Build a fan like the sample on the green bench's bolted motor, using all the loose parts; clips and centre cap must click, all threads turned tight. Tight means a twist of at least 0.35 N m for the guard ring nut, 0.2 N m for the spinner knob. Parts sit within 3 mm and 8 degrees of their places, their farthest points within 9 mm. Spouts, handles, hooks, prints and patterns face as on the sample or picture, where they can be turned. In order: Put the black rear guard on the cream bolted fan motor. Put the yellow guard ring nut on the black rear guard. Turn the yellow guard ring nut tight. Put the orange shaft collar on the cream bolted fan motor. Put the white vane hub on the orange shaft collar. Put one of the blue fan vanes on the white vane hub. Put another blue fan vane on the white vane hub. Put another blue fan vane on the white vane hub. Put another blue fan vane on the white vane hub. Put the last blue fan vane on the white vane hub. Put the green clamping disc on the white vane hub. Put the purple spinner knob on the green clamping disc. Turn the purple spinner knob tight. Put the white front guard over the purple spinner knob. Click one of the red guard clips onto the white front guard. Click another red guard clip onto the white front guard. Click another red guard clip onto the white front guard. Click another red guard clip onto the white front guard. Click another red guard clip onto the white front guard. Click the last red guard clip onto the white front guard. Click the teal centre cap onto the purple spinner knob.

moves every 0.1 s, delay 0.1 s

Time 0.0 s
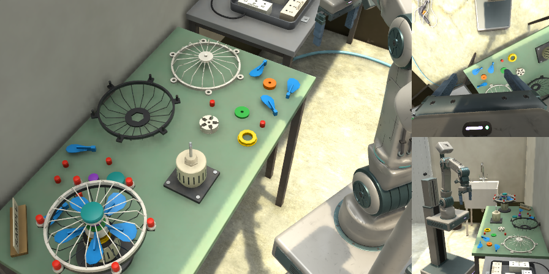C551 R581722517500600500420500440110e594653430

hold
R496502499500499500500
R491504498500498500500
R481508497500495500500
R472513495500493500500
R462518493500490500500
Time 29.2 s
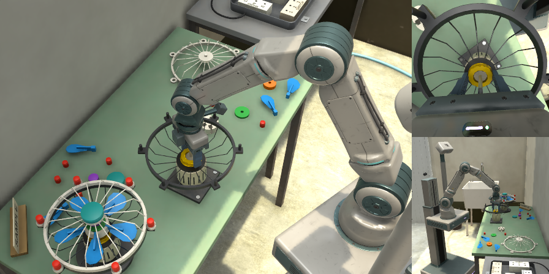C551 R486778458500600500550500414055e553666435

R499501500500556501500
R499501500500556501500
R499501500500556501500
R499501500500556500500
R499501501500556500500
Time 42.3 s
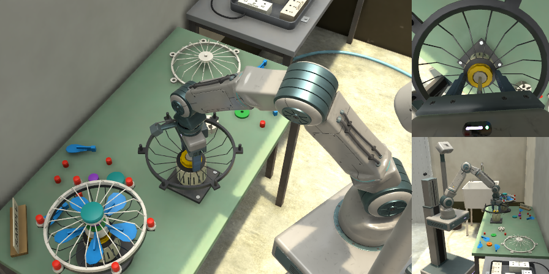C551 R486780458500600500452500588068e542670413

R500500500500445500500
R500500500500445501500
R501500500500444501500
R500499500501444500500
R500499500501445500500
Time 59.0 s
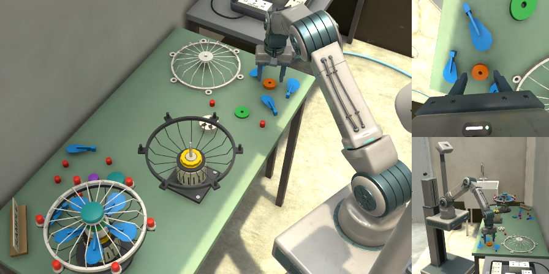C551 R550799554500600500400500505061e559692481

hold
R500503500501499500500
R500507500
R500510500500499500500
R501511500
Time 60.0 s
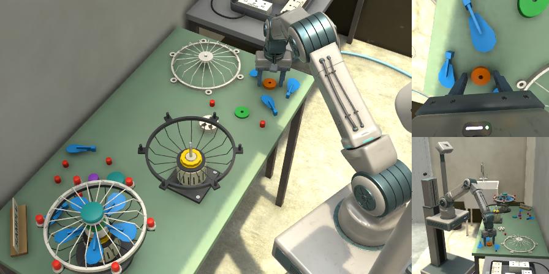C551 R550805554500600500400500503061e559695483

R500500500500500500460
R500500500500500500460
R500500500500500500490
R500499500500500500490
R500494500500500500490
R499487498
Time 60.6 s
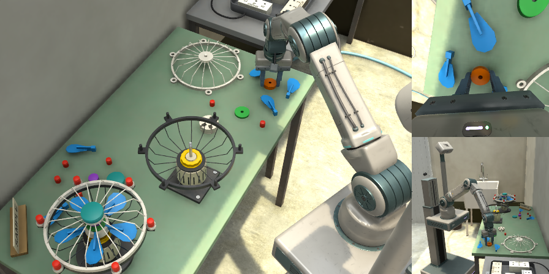C551 R550804555500600500400500503041e559695483

R494477490500497500500
R487471480500493500500
R480469470500489499500
R475471462500486499500
R472472458499485500500
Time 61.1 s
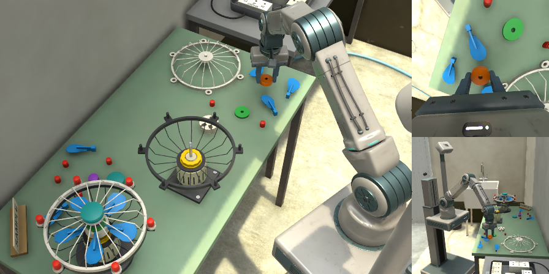C551 R544792545500600501400500491041e559685474

R472472457499485500500
R473473458499485500500
R472473458500485500500
R472472458500485500500e502480466
R472472458500485500500
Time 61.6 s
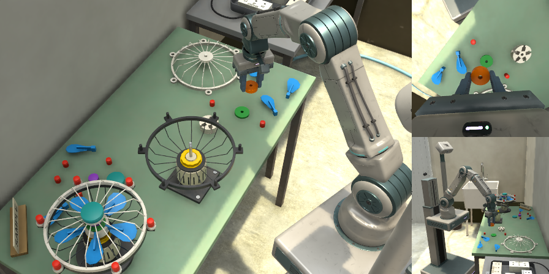C551 R529777523500600501407500464041e559671456

R472473458499485500500
R473473458499485500500
R472474458500485500500
R471477456500485500500
R470481455500484500500
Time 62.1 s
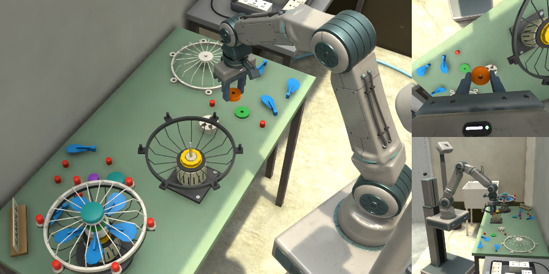C551 R516764503500600501419500442041e563663441

R470486455499484500500
R469491454499484500500
R468494453500483500500
R468496452500483500500
R469497453500483500500
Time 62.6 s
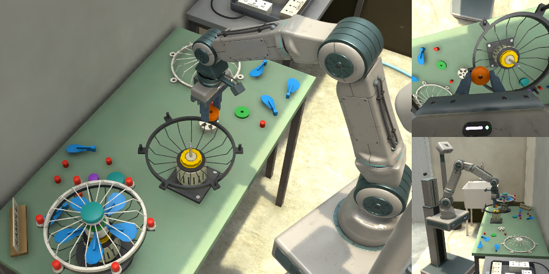C551 R498757476500600501442501419041e564660431

R472499457500485500500
R476502463499487500500
R485507477499492500500
R494510491
R499508498500499501500
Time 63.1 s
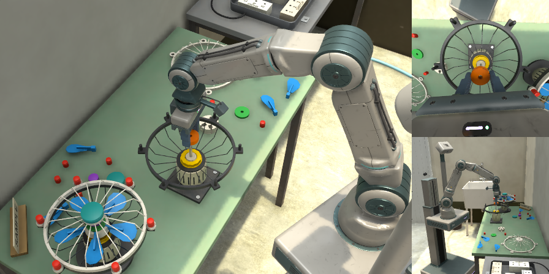C551 R486758458500600500461500408041e559661427

hold
R500500500500500500500
hold
hold
R501503501
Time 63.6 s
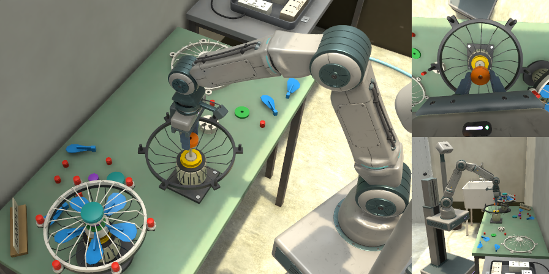C551 R486760458500600500461500408041e559661427

R501506501
R500508501
R500509500
R500515500
R500521500
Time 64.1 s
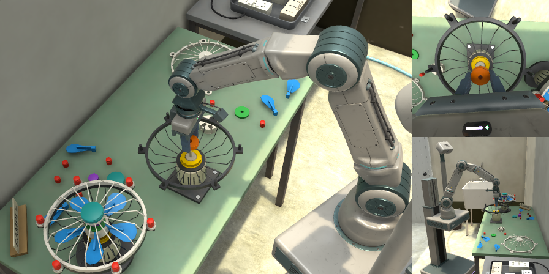C551 R486763458500600500461500408041e557662427

R500525500
R500525500
R500519500
R500512500
R500506500
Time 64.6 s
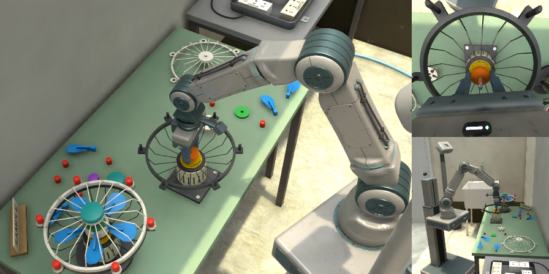C551 R486775458500600500461500408041e552665429

R500502500500500500511
hold
hold
hold
R501493500
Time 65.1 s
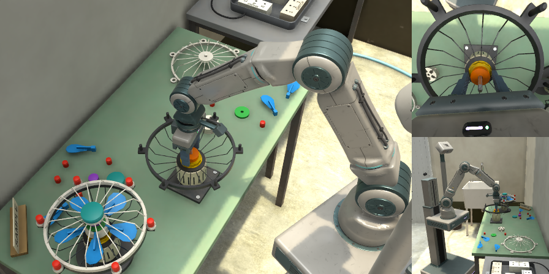C551 R486776458500600500461500408052e551665430

R501486500
R501473503
R502465509500500500525
R506464524
R510471539500499500500e509497506
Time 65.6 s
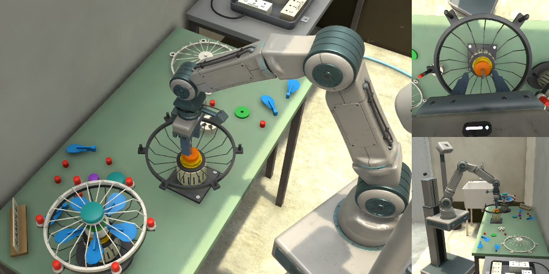C551 R486764460500600500461500408070e556663429

R512484550500498500500
R513494553
R514501555500499500500
R514504554500499500500
R512511551500498500500
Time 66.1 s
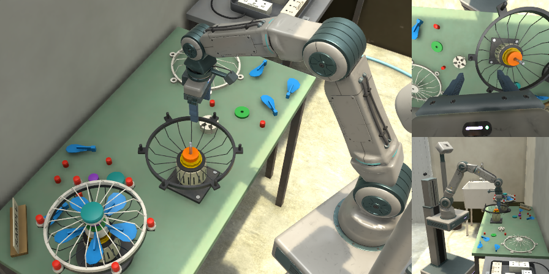C551 R493759487500600500464500407077e558664436

R511521545
R508536532
R505548519
R503554512501499500500
R503554511
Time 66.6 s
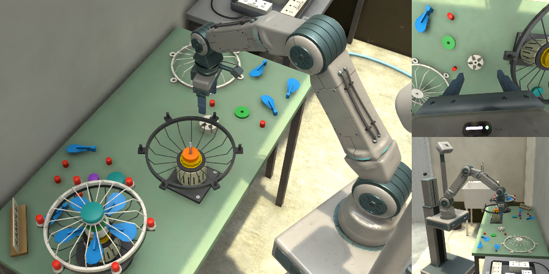C551 R498773504500600500465500406077e552672449

R502550510
R502543508
R501531504
R501519501
R500508500
